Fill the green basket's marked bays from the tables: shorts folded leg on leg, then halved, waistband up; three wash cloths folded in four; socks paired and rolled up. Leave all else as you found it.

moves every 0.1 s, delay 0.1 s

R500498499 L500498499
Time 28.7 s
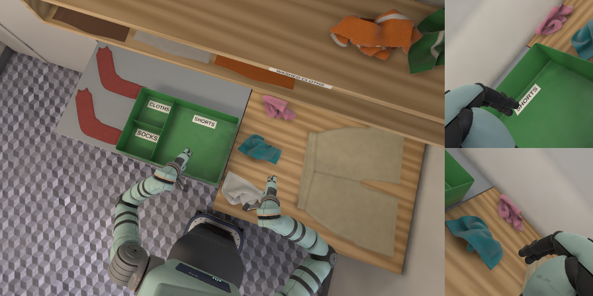C577 R540761266500600500538500592080t513490603i518589604m503590605e586748205 L457771295500600500462500407081t513510603i518411604m503410605e396775253

B499497500
B497489500
B493478500
B490467500
R505499494 B487458500
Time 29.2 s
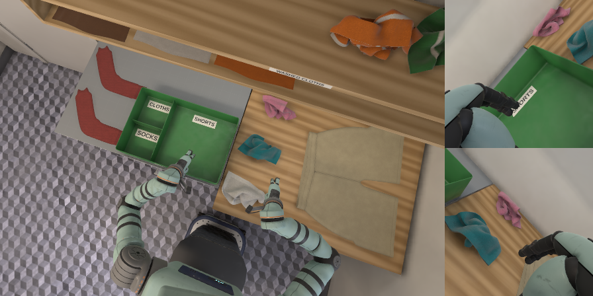C577 R543761264501600499538500593080t513490603i518589604m503590605e591748202 L460771293501600499462500407081t513510603i518411604m503410605e400775250

B485451500
B484445500
B483441500
B482439500
B481439500
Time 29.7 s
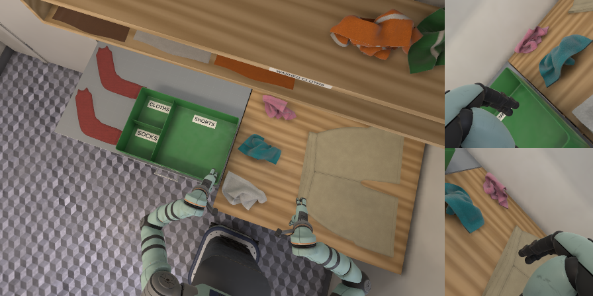C577 R569761243500600500538500593080t513490603i518589604m503590605e613748184 L486771272500600500462500407081t513510603i518411604m503410605e423775232

B482441500
B484445500
B486452500
B488460500
B490469500
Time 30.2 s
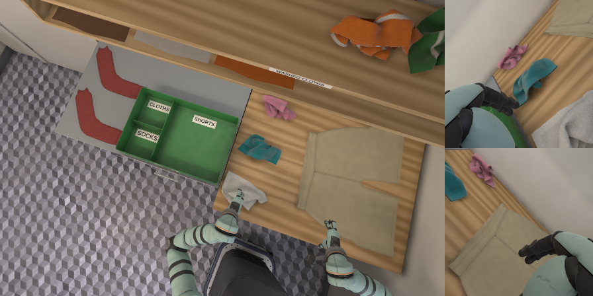C577 R595761222500600500538500593080t513490603i518589604m503590605e639748163 L512770251499600500462500407081t513510603i518411604m503410605e448775211

B493479500
B497490500
hold
hold
hold
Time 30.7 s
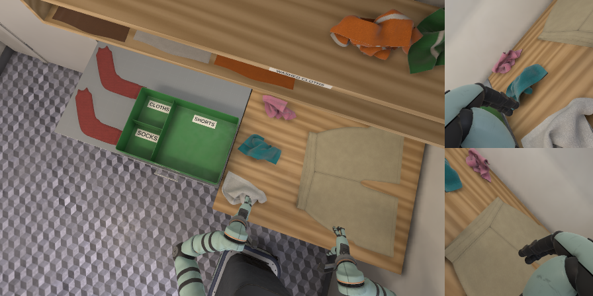C577 R600761217500600500538500593080t513490603i518589604m503590605e646748157 L517771246500600500462500407081t513510603i518411604m503410605e456775204

hold
hold
R501500497e502497500 L501499497e496497502
R500506499e512484501 L500505499e480487511
R499514501e518478502 L500514501e468480518
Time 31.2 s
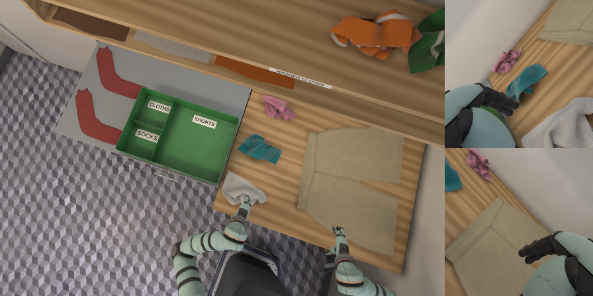C577 R600761217500600500538500593080t513490603i518589604m503590605e647747157 L517771246500600500462500407081t513510603i518411604m503410605e455774205

R499521501e517483503 L499522501499500500500e467480519
R500524500499500501500e514489504 L499525500e472483516
R501522499e510496505 L500522499e480488514
R501518498e508500506 L500517499e486492513
R500517498e506501506 L500516498e488491513
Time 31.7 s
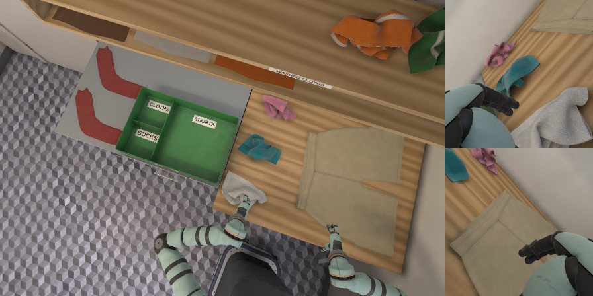C577 R600775218500600499538501592080t513490603i518589604m503590605e655740158 L517784247499600499462499407081t513510603i518411604m503410605e440765213

R500516498e506499507 L500516498e489488513
R500510498e505496507 L500511499e492487513
R499502498501500500500e503491505 L500503499501500500500e494483510
Re501491502 L500497498e497486504
hold
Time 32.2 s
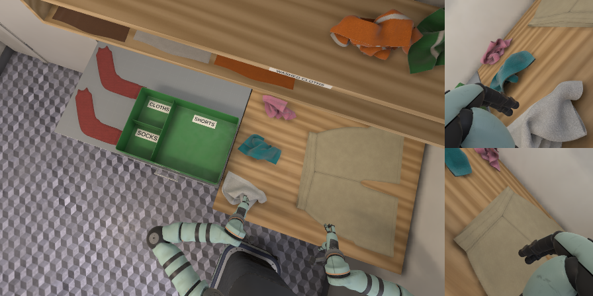C577 R600781218500600500538500592080t513490603i518589604m503590605e658738162 L517791247499600500462500407081t513510603i518411604m503410605e434758220

hold
hold
R501500500 L500500500
B500507500
B500520500
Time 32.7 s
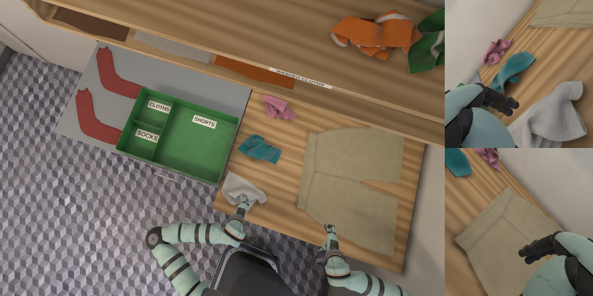C577 R600781218499600500538500593080t513490603i518589604m503590605e658737161 L517790247499600500462500407081t513510603i518411604m503410605e434757220

L497500500500500499500 B500529500
B500528500
B500516500
R503499498500500500500
R510500495
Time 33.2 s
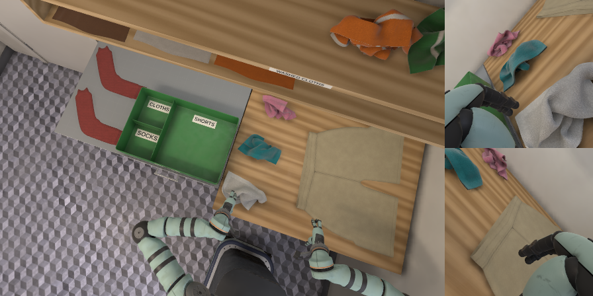C577 R586780223501600500538500593080t513490603i518589604m503590605e647737166 L504791252501600500462500407081t513510603i518411604m503410605e423757224

hold
hold
hold
hold
hold
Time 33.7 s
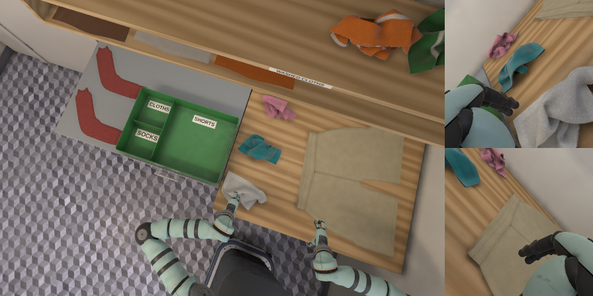C577 R589781222500600500538500593080t513490603i518589604m503590605e647736166 L506791251500600500462500407081t513510603i518411604m503410605e423757224

hold
R516500495t500501500i500499500m500499500 L513498497t500499500i500501500m500501500
R528502493t500506501i500494501m500493500 L524498497t500494501i500506501m500507500
R533503493t500512501i500489501m500488500 L529499497t500488501i500511501m500512500
R535504493t500515501i500486501m500488500 L530500497500499500500t500485501i500514501m500512500
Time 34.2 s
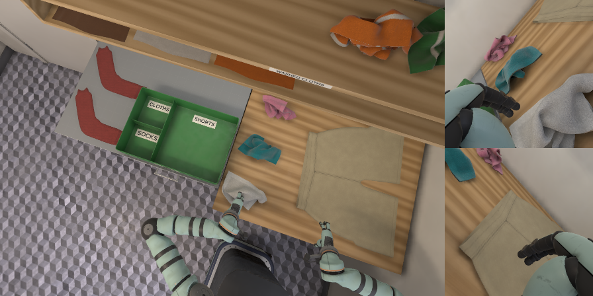C577 R597781220500600500538500593078t513494604i518584605m503585605e651737160 L513791250500600500462500407079t513506604i518415605m503415605e429759228

R537505492t500512500i500489500m500488500 L531499498t500488500i500511500m500512500
R538505491t500507500i500496500m500498500 L532499498t500493500i500504500m500502500
R539505491t500501500m500499500 L533500498t500499500m500501500
R539506491t500504500i500498500m500499500 L534501498t500496500i500502500m500501500
R540506491t501515499i500491500m500494500 L534501499500499500500t500485499i500509500m500506500
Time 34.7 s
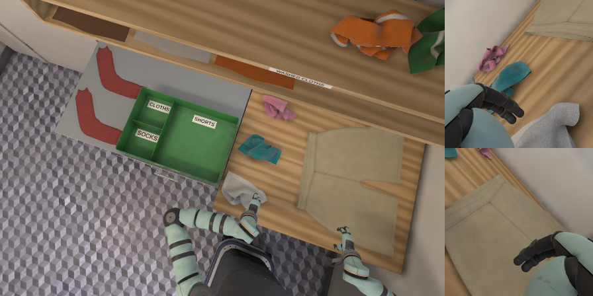C577 R618785216500600500538500593054t513507605i518573606m503575605e658737139 L531792250500600500463500407055t513493605i518427606m504425605e448763237

R541507491t500501500i500499500m500498500 L535501499t500499500i500501500m500502500e539509506
R541508490t500496500i500501500m500499500 L535502499t500504500i500499500m500501500
R541508490 L535502499
R541508490 L535502500501499499500
R541508490 L534502500
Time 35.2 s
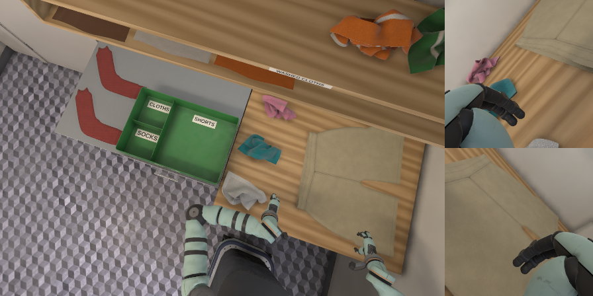C577 R640789212500600500538500593049t513509605i518570606m503572605e658732121 L550793250499600499464499407049t513491605i518430606m504429605e469766241

R540509490 L534503501
R539509491 L534505501500499499500
R538510491500499500500 L533507502
R538510490 L532508502501499499500
R536510490500499499500 L532508502
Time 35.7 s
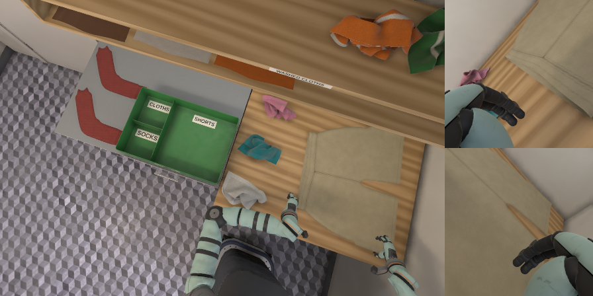C577 R665796206499600500537501593050t513508605i518571606m503572605e657729114 L571797251499600500466500406050t513492605i518429606m504429605e489767239

R535511491 L531509503
R534511492 L529510503500499499500
R532511492500499500500 L527510503
R529510492 L526509503
R526508492 L523509503501499499500
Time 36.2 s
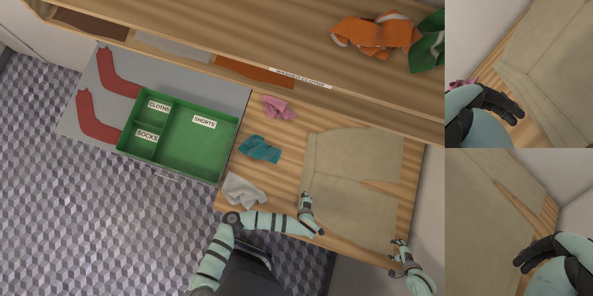C577 R685803201499600500535501594050t513508605i518571606m503572605e658732113 L589803252499600500468499405051t513492605i518429606m504429605e505767234

R515504495 L512504502
L502500501500500499500
hold
hold
hold
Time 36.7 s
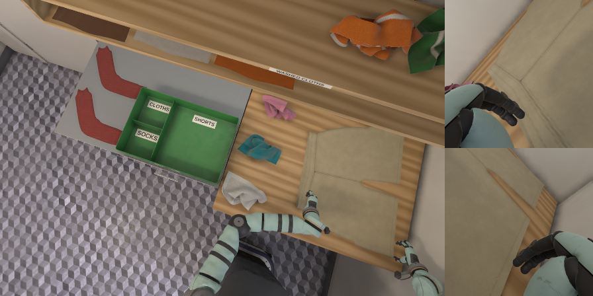C577 R690805200499600500535500594050t513508605i518571606m503572605e658734114 L594805253500600500468500405051t513492605i518429606m504429605e511766231

hold
L499498498
R498497499 L498497498
hold
hold
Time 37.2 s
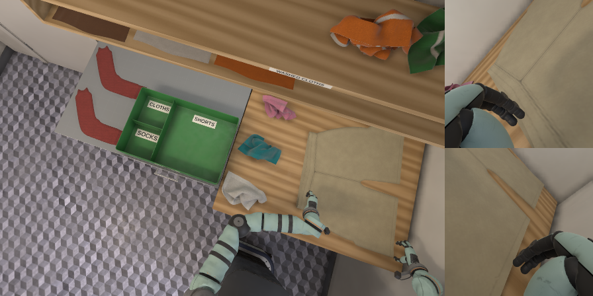C577 R690805200499600500535500594050t513508605i518571606m503572605e658734114 L594805253500600500468500405051t513492605i518429606m504429605e511766231

hold
R498508501501499499500 L499508500
R498517502 L499518501
R499520502 L499521501
R499518502 L499519501
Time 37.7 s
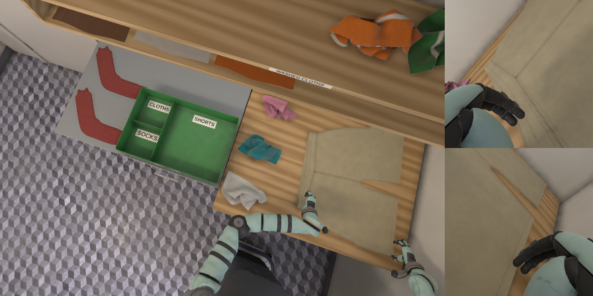C577 R690811200500600500535500594050t513508605i518571606m503572605e658737115 L594811253500600500468500405051t513492605i518429606m504429605e511768230

R498515501 L499516500
R498511500 L499511499
R499507500 L499507499
R499505499 L498505499
R498503499 L498503499
